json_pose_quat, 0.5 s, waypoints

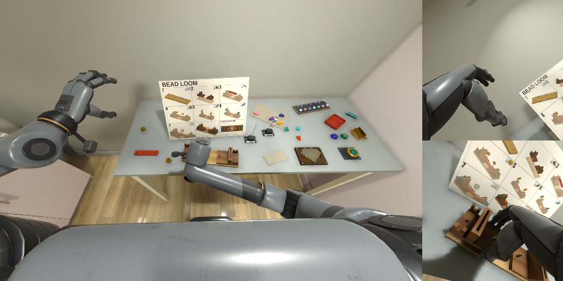R 450 44 44, -1 4 -100, 99 -14 -1, 64, tips 18 8 124, 27 87 125, 6 88 124, -16 82 121. L 477 300 362, 75 -13 -64, -63 11 -77, 84, tips 17 4 123, 28 -96 125, 6 -98 125, -17 -97 121. Base. Camera 120 -1 650, 55 -1 -83, -2 -100 0
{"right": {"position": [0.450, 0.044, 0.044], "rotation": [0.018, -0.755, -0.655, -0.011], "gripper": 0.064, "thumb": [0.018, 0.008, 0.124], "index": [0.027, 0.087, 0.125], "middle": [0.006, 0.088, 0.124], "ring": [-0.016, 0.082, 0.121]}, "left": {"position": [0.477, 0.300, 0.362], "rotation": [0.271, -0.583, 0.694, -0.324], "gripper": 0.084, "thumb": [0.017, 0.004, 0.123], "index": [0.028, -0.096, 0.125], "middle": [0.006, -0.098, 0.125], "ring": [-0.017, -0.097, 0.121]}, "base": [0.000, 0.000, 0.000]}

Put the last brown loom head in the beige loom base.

{"right": {"position": [0.450, 0.043, 0.029], "gripper": 0.049, "thumb": [0.022, 0.047, 0.116], "index": [0.025, 0.061, 0.122], "middle": [0.006, 0.076, 0.122]}, "left": {"index": [0.029, -0.096, 0.125], "middle": [0.006, -0.097, 0.125]}}
